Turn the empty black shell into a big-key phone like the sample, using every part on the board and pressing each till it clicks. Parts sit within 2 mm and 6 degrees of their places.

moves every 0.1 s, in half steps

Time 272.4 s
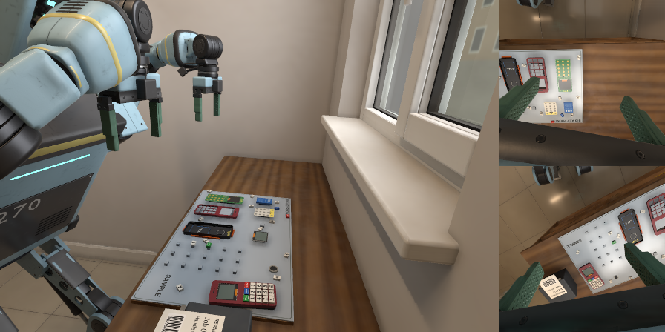C520 R443542392501600500537499593110e426523326 L465549492500600499536501593110e400505532

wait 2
L502502502
L506506504498498500500
L509510509494496499500e509522515
L511516511492494499500e514534521
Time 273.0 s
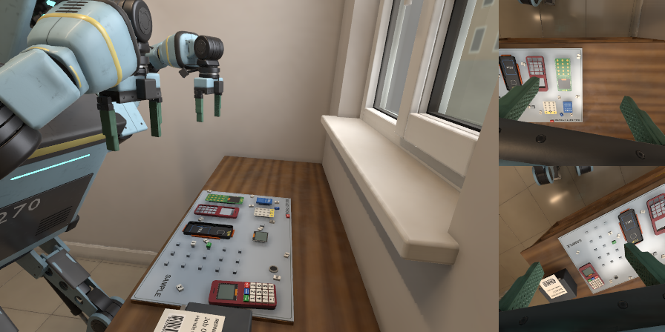C520 R443542392501600500537499593110e426523326 L466550493500600498534502594110e401508533

L515522513492494501500e516540523
L519526514492494501500e520544522
L523530512490492501500e526552524
L525536510490492503500e530558525
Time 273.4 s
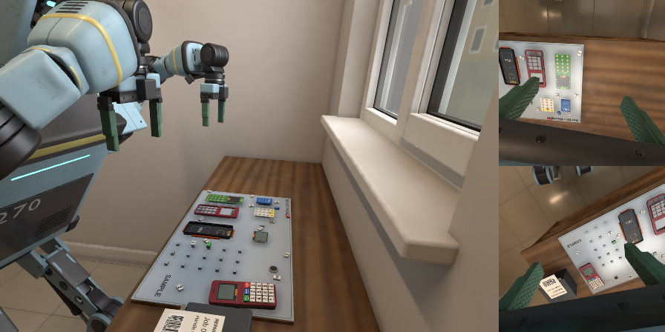C520 R443543392501600500537499593110e426523326 L469554495500600492530508595110e405517538

L530542507490492503500e536562521
L534548501490492503500e543568518
L537550493490494505500e549572514
L540554483490496505500e558574507
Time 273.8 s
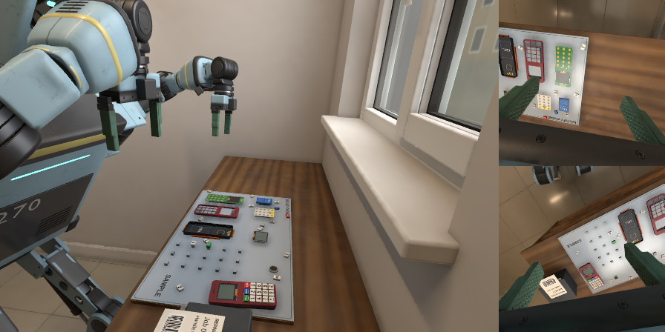C520 R443542392501600500537499593110e426523326 L477565495497598482524518595110e414532542

L542556475492496505500e562576499
L543558466491498507500e567576492
L546556456493498507500e572572484
L545552446497500506500
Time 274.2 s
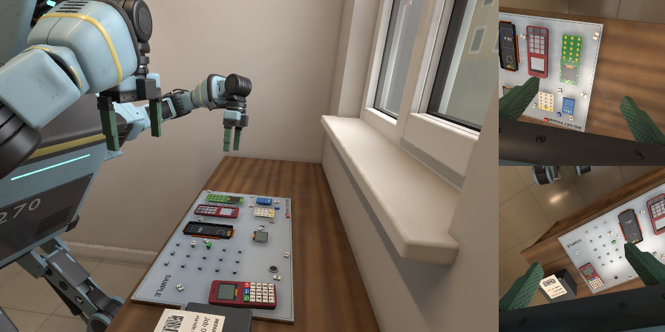C520 R443542392501600500537499593110e426523326 L486577488493597476521525595110e429548541

L544548435500502504500e577560464
L542544427502504504500e580550455
L541538421504506502500e577540448
L537532415506506501500e575538440
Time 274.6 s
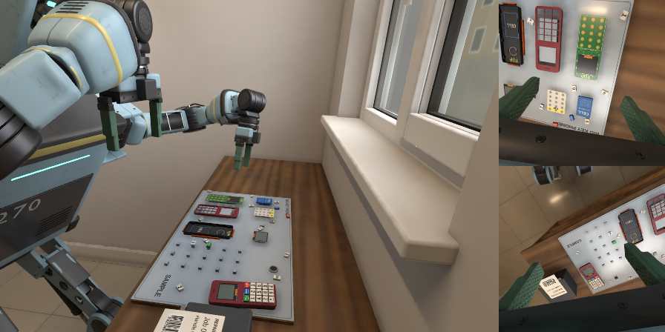C520 R443543392501600500537499593110e426523326 L496586472489597478523524594110e446559531

L531526414508506499500e572528436
L529520414508506497500e564518437
L525512416510508497500e562512431
L521506417510508495500e556506431
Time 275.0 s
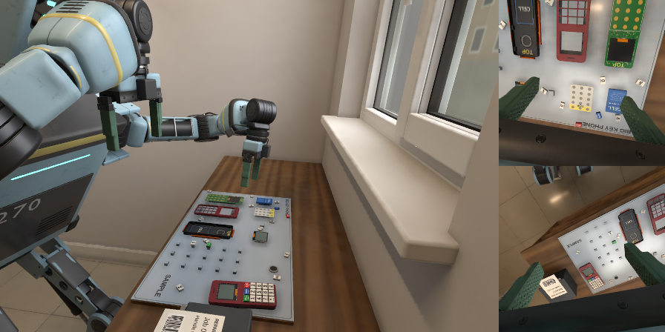C520 R443542392501600500537499593110e426523326 L502591454489598485528517594110e460564517

L517504421511506493500e548498436
L514500429511506491500
L509496437511506491500
L507496444509504493500
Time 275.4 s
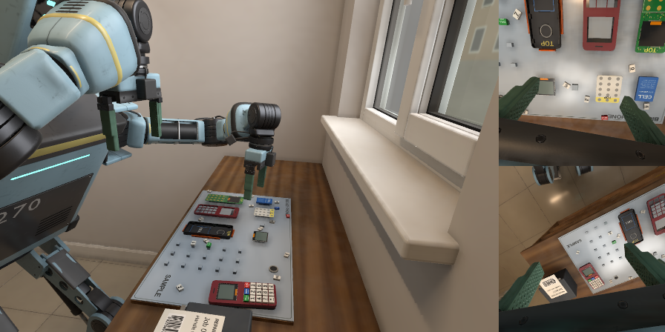C520 R443542392501600500537499593110e426523326 L505591439494600494534508594110e469564503

L506496450507504493500e522490458
L505494460507504493500e517486465
L503494470504502494500e512490473
L500498480504502496500
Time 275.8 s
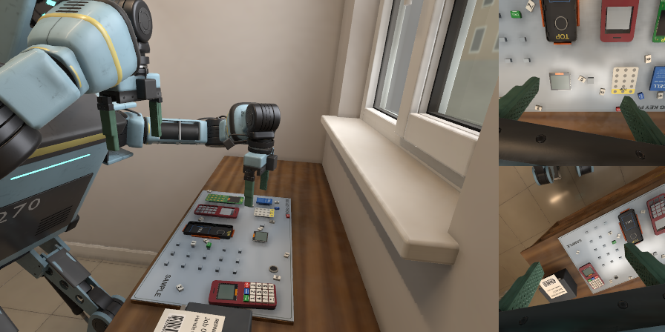C520 R443542392501600500537499593110e426523326 L506589430499600499536501593110e474562495

L501500490
hold
hold
hold
B500502503
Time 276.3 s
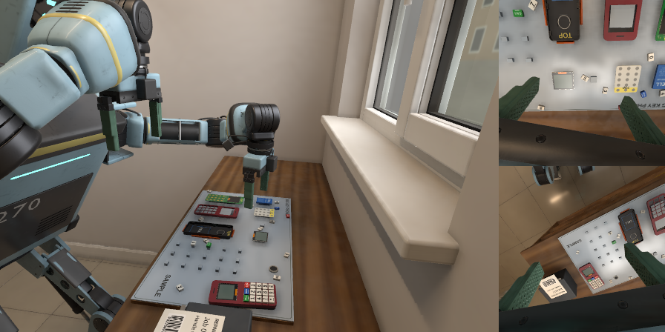C520 R443542392501600500537499593110e426523326 L506589428500600500537500593110e474561494

B501508511
B501516521
B501523531
B502528538
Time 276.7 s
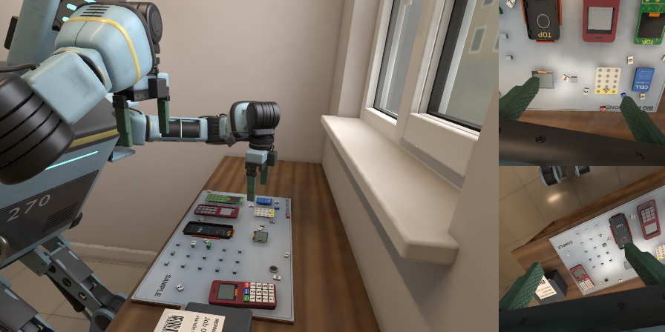C520 R447542402501600501531499595110e433523335 L507589442500600500531500595110e472561506

B502531543
B502533545
L500500500 B501532543
B501529539
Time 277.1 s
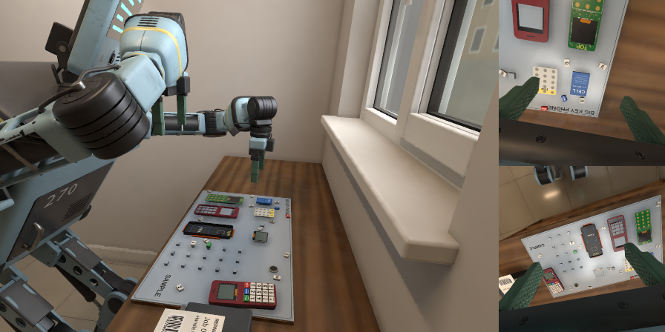C520 R453543428500600500519499598110e448523359 L508590475500600500519500598110e464561533

B501524533
B501518525
B501510515
hold
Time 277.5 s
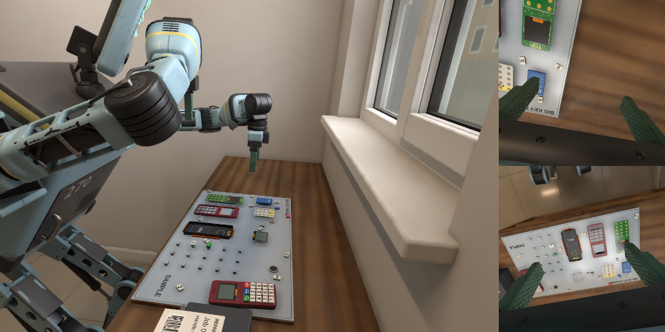C520 R455542443500600500511500599110e455523374 L506590494500600500511500599110e457561549

hold
hold
hold
hold
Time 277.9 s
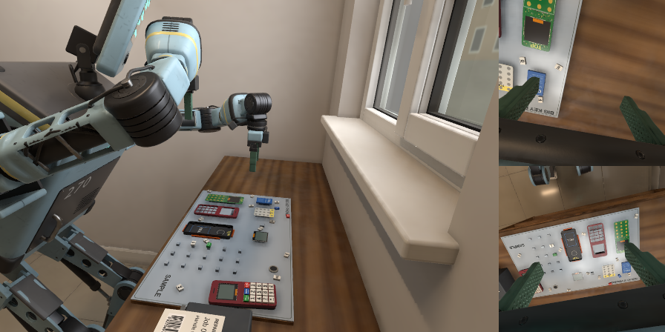C520 R455542442500600501511499599110e455523374 L505589494500600500511500599110e458561549

hold
hold
E499501
E486511
E462532
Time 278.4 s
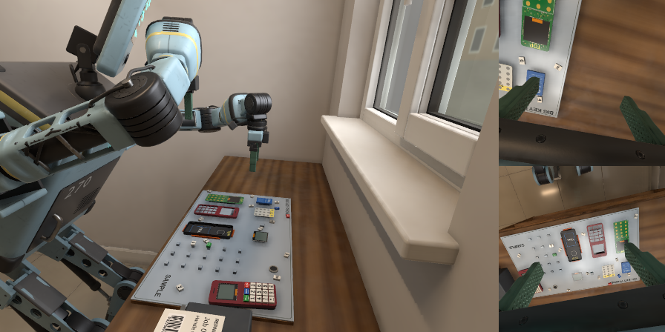C520 R455542443500600501511499599110e455523374 L505589494500600500511500599110e458561549

E439552
E431558
E445546
hold
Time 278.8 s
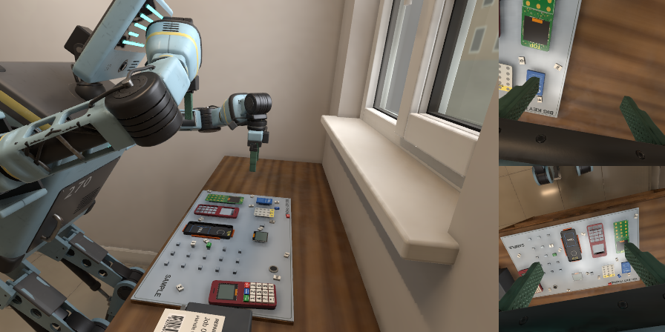C520 R455542443500600501511499599110e455523374 L505589494500600500511500599110e457561549

hold
hold
hold
hold
hold
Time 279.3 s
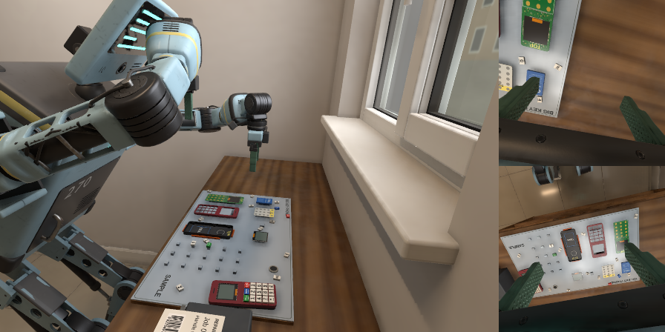C520 R455542443500600501511499599110e455523374 L505589494500600500511500599110e457561549

R512514488500504500460e499498480
R529532473500508500460e498498458
R550554454500512500460e491490432
R564568442500516500460e481478421
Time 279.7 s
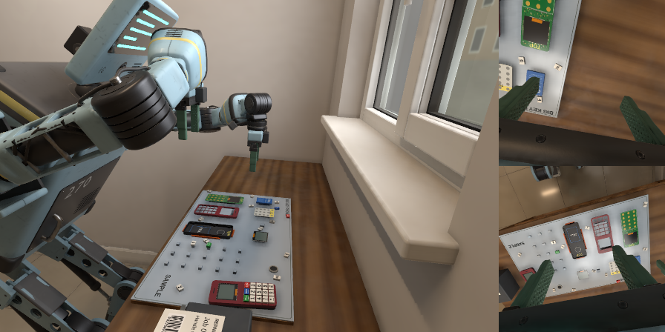C520 R462551436501600500518500598073e455522366 L505589494500600500511500599110e457561549

R573574435500518500460e485496423
R573574435500518500462e496524438
R572576437500518500500e502542446
R572576437500518500500e504546456
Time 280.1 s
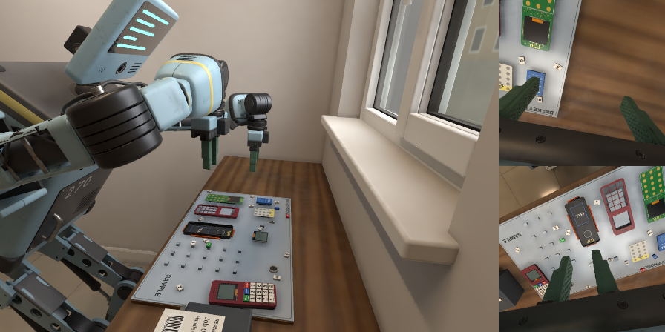C520 R478567422500600500531500595028e453526352 L505590494500600500511500599110e457561549

R572578437500520500500e502548458
R572576437500518500500e501548464
R572576437500518500500e499544468
R570576437500518500500
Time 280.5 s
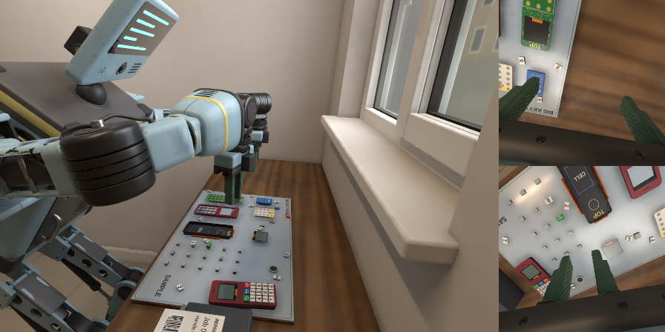C520 R494584408500600500544500590028e453536344 L505589494500600500511500599110e458561549

R572576437500518498500
R572576437500518498500
R573576435498518500500
R570574439498518500500
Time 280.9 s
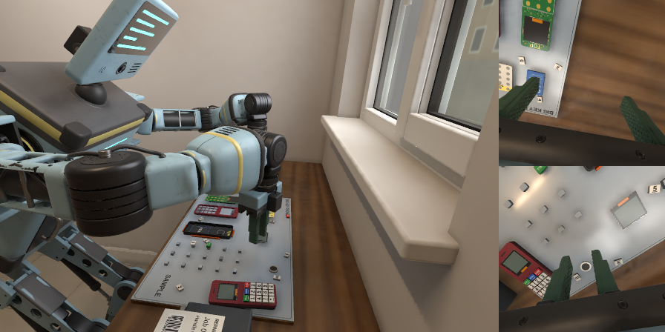C520 R509600394499600500555501583028e454545341 L505589494500600500511500599110e457561549

R556558452500514498500
R537540467500510498500
R519518485500506498500
R506506496
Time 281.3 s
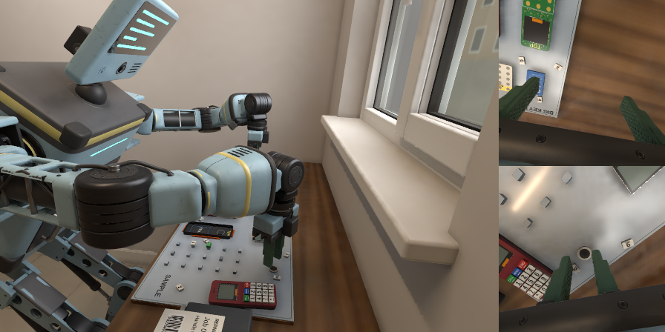C520 R516608388500600500561500579028e455551342 L505589494500600500511500599110e457561549

hold
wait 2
R504514500
R508528502
R506532502
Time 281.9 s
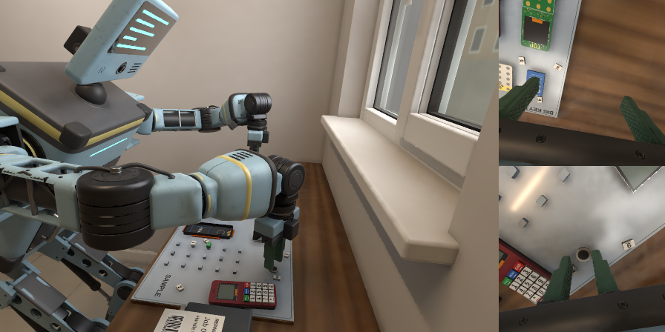C520 R517611388500600500561500579028e455552343 L505589494500600500511500599110e457561549

R502522502
R500512500
hold
hold
R500500500500500500489
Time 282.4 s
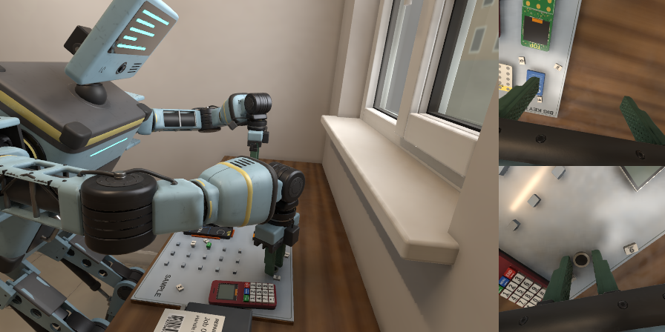C520 R517614388500600500561500579028e455554343 L505589494500600500511500599110e457561549

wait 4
R500500500500500500495
hold
hold
R500476500
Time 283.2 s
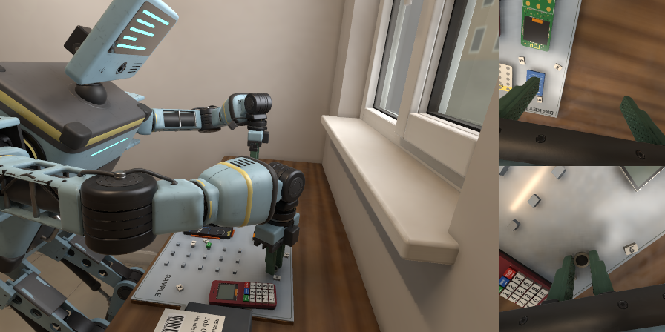C520 R517614388500600500561500579021e455554343 L505589494500600500511500599110e457561549

R498454502
R485456515
R467474535
R446488558
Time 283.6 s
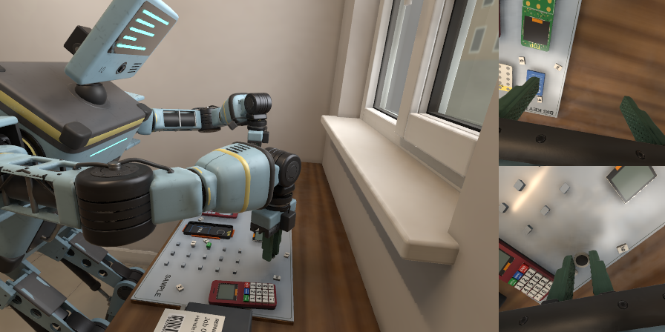C520 R514606392500600500561500579021e455550342 L505589494500600500511500599110e457561549

R429498575
R421504583
R417504587
R419502587
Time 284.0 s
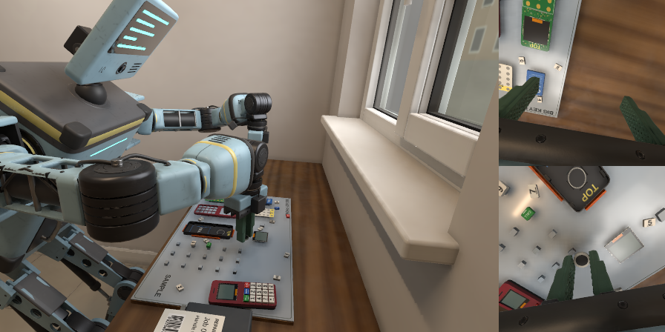C520 R498606409501600500561500579021e456549345 L505589494500600500511500599110e457561549

R423502581
R437502566
R456502544
R479502521
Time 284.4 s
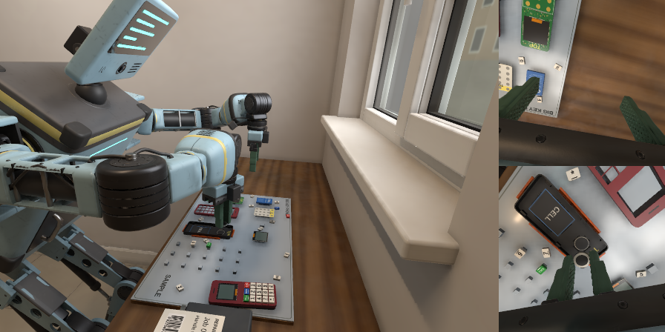C520 R484606423500600500561500579021e458549351 L505589494500600500511500599110e458561549

R494502508
hold
hold
R500516500
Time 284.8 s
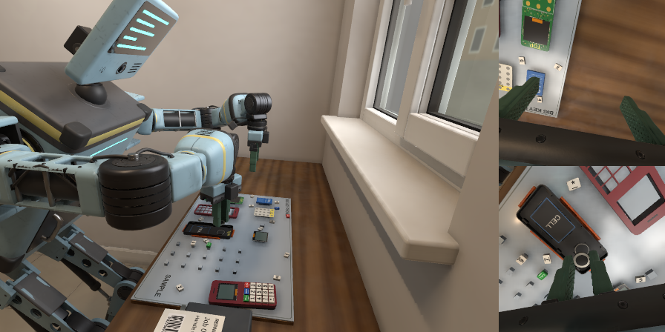C520 R484607424500600500561500579021e458550352 L505589494500600500511500599110e458561549

R500532500
R500532500
R500522500
R500514500500500498500
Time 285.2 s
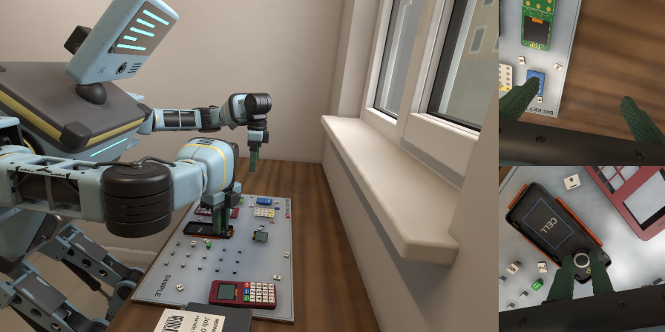C520 R484613424500600500561500579021e458553352 L505589494500600500511500599110e458561549

R500506500500500498514
R500500500500500500505
R500500500
hold
hold
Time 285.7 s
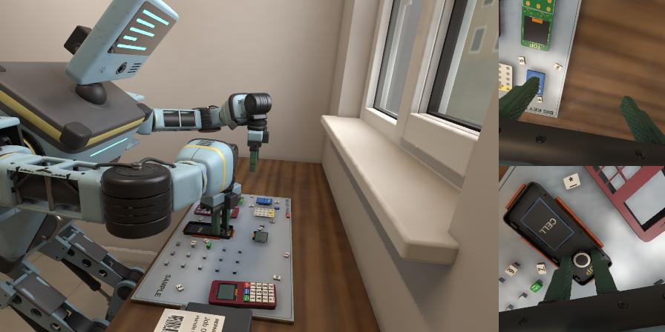C520 R484613424500600500561500579026e458553352 L505589494500600500511500599110e457561549

R500494500
R500490500
R500492500
hold
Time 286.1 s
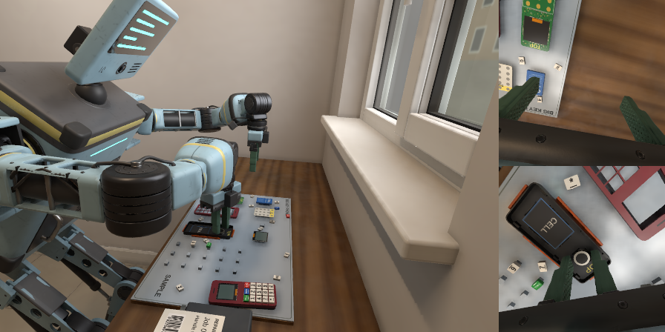C520 R484612424500600500561500579026e458552352 L505589494500600500511500599110e457561549

hold
R500500500500500500482
hold
hold
hold
